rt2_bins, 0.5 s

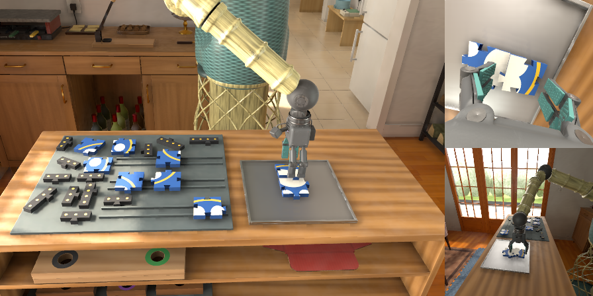R 686 156 47, 0 0 -100, -100 -8 0, 92. Base. Camera 1680 -42 725, -85 -2 -53, -3 100 2

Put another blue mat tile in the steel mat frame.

0 134 130 131 128 128 128 46 128 128 128
